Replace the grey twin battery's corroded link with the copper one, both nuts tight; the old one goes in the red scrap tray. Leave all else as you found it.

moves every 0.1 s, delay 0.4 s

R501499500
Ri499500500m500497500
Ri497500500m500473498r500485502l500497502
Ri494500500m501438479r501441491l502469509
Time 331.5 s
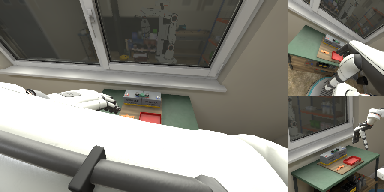C543 R449576300499600500543500590136t521485675i530648677m506649678r482650673l460647646e538529242

Ri493500499m502423446r502416458l509424494
Rm503445439r503430424l510414454
Rm502477457r501468434l507445436
Rr501494466l501486451
Rm500498491r501500492l500501478
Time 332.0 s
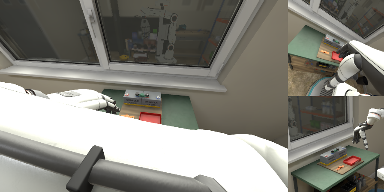C543 R449575300499600500543500590127t521485675i527648677m506617674r482626674l461638650e538529242

Ri499501500m500500493r501500497l501501492
R504501504t500506501i500496500m500500495l501501496
R508504512t500511501i500490500l501501498
R513507521500499500500t500513501i500488500
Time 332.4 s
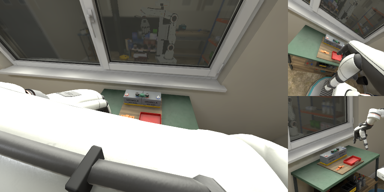C543 R449575300499600500543500590097t521484675i522643678m509562612r485557597l469554594e537529242

R517509528500498501500t500513500i500489500
R521511533500498501500t500512500i500488500
R523512536500498500500t500513500i500488500
R523512538501497500500t500513500i500489500
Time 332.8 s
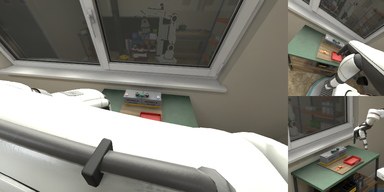C543 R450576302500600500543500590088t522490676i522638678m509562605r486557594l470556585e538529242

R523512538501497500500t500512500i500488500
R522512537501497500500t500511500i500488500
R522513537502496500500t500510500i500489500
R523513537502496501500t500510500i500495500
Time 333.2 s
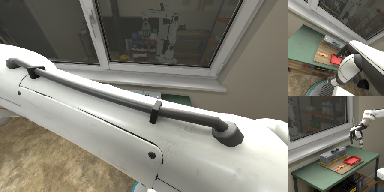C543 R458581315499600499540501592064t522507677i522622678m509562605r486557594l470556585e543529240

R524512538501496501500t500503500i500494499l500500499
R523512538501496500500t501519497i502478496m500500497r500501497l500500497
R522513537502496500500t500502500i500499500m500501500r500501500l501500500
R522513537502496500500t500510499i500494499m500500499r500501500l501500500
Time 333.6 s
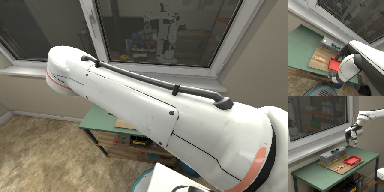C543 R467587332500600499535501594042t522521677i522607678m509562605r486557594l470556585e544529239

R523512537502496500500t499493502i498512502m500500502r500500502l500500501
R523513538502496500500t500496501
R523512538502496500500i499507501
R522513538501496500500t500498500
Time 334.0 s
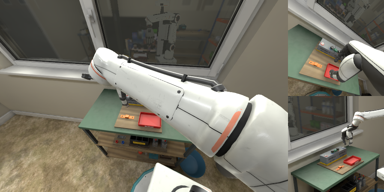C543 R477593348500600498529502596020t522535675i523593676m509562603r486557592l470556583e543529240

R523513538501496500500
R523513537502497500500
R523512537502497500500
R521511535
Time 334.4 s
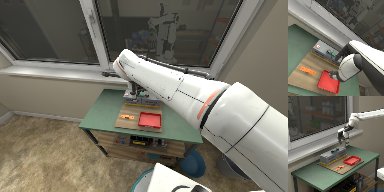C543 R487599364500600499522501597032t522530677i521604678m509562605r486557594l469556584e540529245

R519511531502498500500
R515508524
R510505516
R505502509
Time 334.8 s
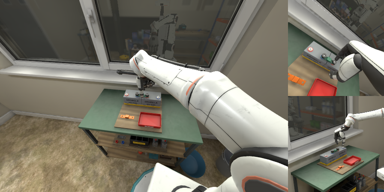C543 R496605380500600499517501599032t521529677i521604678m509562605r486557594l469556584e537530253

R503500503501500500500
hold
hold
hold
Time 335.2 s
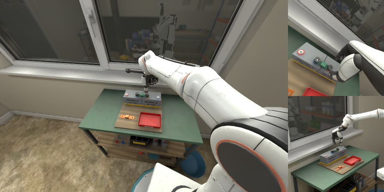C543 R503609391500600499515501599032t521529677i521604678m509562605r486557594l469556584e535532261

hold
hold
R500498498
hold
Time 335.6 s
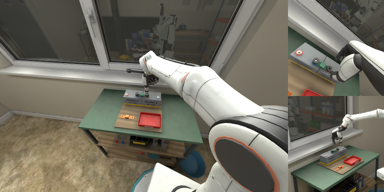C543 R503609392500600500515500599032t521529677i521604678m509562605r486557594l469556584e535532261

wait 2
R501506498t500504500i500496500
R501512497t500506500i500495500
R501517497t500506500i500495500
R501518497t500505500i500495500
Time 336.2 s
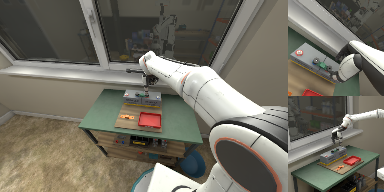C543 R503609392500600500515500599032t521529677i521604678m509562605r486557594l469556584e535532261

R501517498t500501500i500499500
R501513499t500505499i500494499m500500499r500500499l501500499
R501510499t500502500i500497500m500501500r500500501l501500500
R501507499t500503499i500496499r500500499
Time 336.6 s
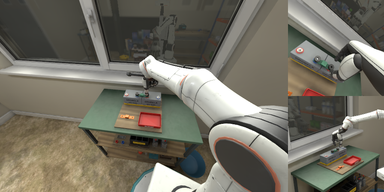C543 R503615391500600500515500599024t522535677i522600678m509562605r486557594l469556584e535532261

R501504499t500507499i500493499m500500497r500500497l500500498
Rt499503500i499496500m500500501r499500500l500500501
Rr500500501l500500501
Rt500499500i500501500
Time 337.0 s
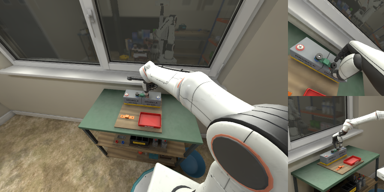C543 R503621391500600500515500599019t522538676i522595678m509562605r486557594l470556584e535532262

Rt501507498i501493498m500500498r500500498l501500498
Rt501513497i502487497m500499495r500500496l501500496
Rt501514497i502486497r500500496
Rm500500495r500500496l501501496
Rt501514496i502486496m500500502r500500501l500500501
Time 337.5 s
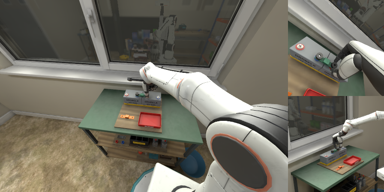C543 R503621391500600500515500599014t521541676i522592678m509562605r486557594l470556585e535532263

Rt500501499i500499499m500500505r500500504l500500504
Rt500495500i500505500m500501506r500500506l500499505
Rm500501505r500500505l500500504
Rm500501504r500500504l500500503
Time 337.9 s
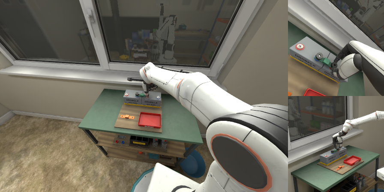C543 R503621391500600500515500599010t522544676i522590678m509561600r486557589l470556580e535532263

Rm499501504r500500503l501500503
Rr500500503
Rt500503499i500496499m500501502l500500502
Rt501511498i501489498m500500502
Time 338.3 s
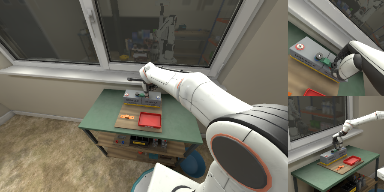C543 R503621391500600500515500599016t521540676i522593678m509562606r486557594l470555585e535532263

Rt501518496i501482496r500501501
Rt497518496i502482496r500501501l500500501
Ri503483495m500501501
Rt497517496i504483495r500500501
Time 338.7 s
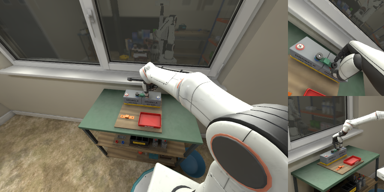C543 R503621391500600500515500599018t521539676i523594678m509563610r486557598l470555588e535532263

R501500499t497518496i505482495m500501501
Rt497519496i505482495l501500501
R501500499500499500500t498520495i505481494m500500501
Rt500520496i504481494r500500501
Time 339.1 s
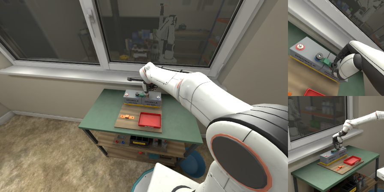C543 R503621391500600500515500599011t520544676i523589678m509563611r486557599l470555589e535532263

Rt502520497i502481495
Rt503520497i500482495
Rt497502500i504498500
Rt496499500i504502500
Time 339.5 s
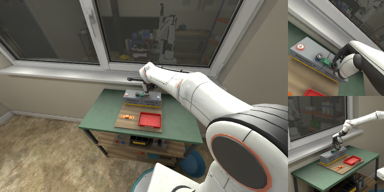C543 R503621391500600500514500599007t511547675i530587678m509564612r486557600l470555590e535532263

Rt495497500i505504500
Rt498496500i502506500
Rt505492500i496510501
Rt514490500i489512501
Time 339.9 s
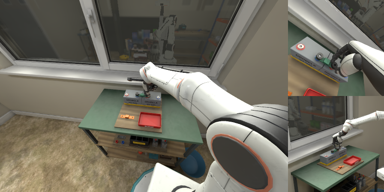C543 R503621391500600500514500599000t504552675i538581677m509563613r486557601l470555590e535532263

Rt518491500i483508500
Rt515496500i487503500
Rt508506499i493494499
Rt503515497i499485497
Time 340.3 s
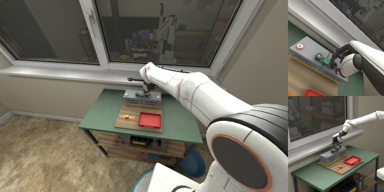C543 R503621391500600500514500599006t502548675i540586677m509563613r486557601l470555590e535532263

R501499499t502519496i502482496
Rt498516496i503484496
Rt497516496i504484495
Rt496516496
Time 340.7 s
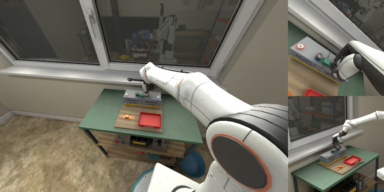C543 R503621391500600500514500599015t521541675i523592677m509563613r486557601l470555590e535532263

Rt496517496i504483495
Rt497519496i505483495
Rt497520496i505482495
Rt499521496i504481495
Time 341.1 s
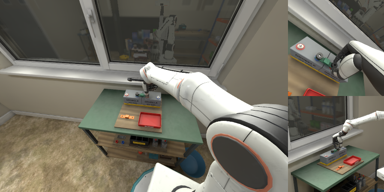C543 R503621391500600500514500599009t520545675i524588677m509563613r486557601l470555590e535532262

Ri501481495
Rt503520497
Rt496502500i503500500
Rt494499500i504503500
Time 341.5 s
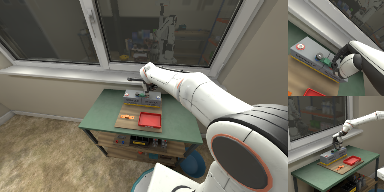C543 R503621391500600500514500599006t511547676i532586677m509563613r486557601l470555590e535532262

Rt496497500i504504500
Rt502493500i499508500
Rt510490500i491512501
Rt517491500i485511501
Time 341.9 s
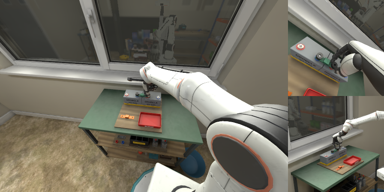C543 R503621391500600500514500599000t505551676i539581678m509563613r486557601l470555590e535532262

Rt516493500i484506500
Rt511502499i491498499
Rt505512497i497488497
Rt502519496i501482496
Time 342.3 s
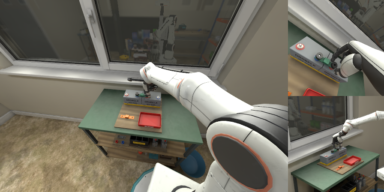C543 R503622391500600500514500599009t505545676i538588677m509563613r486557601l470555590e535532263

Rt498517496i502482496
Ri503483496
Rt497517496i504483495
Rt496518496i505483495
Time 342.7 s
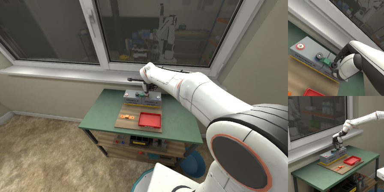C543 R503622391500600500514500599013t521543675i523590677m509563613r486557601l470555590e535532263

Rt496519495i506482494
Rt496520495i506481494
Rt497521496
Rt500522497i502480495
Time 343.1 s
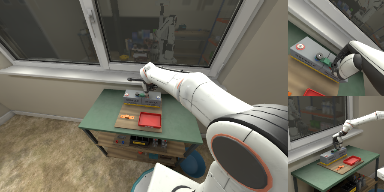C543 R503621391500600500514500599010t520544676i523589678m509563613r486557601l470555590e535532262

hold
Rt497502500i504498500
Rt496498500i504502500
Rt496497500i505503500
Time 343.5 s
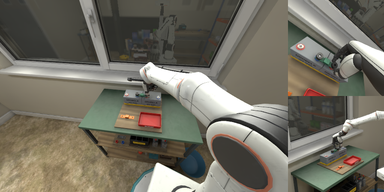C543 R503621391500600500514500599005t509548675i534585677m509563613r486557601l470555590e535532262

Rt499495500i501506500
Rt507491500i495510501
Rt515490500i487512501
Rt518492500i483508500
